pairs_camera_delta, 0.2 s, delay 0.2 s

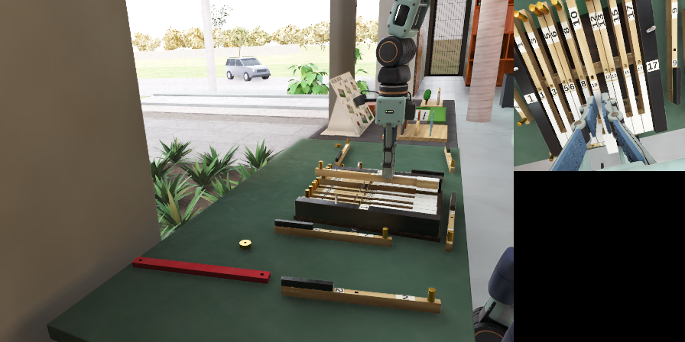R 325 -5 942, 5 94 33, 43 -32 85, 10. Base. Camera 405, -5 -94 -32

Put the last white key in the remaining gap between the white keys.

position x=+0 y=+2 z=+1 rotation rx=+0.1 ry=-0.1 rz=+0.5 grip=-10 | base forward=+0 left=+0 turn_left=+0.0
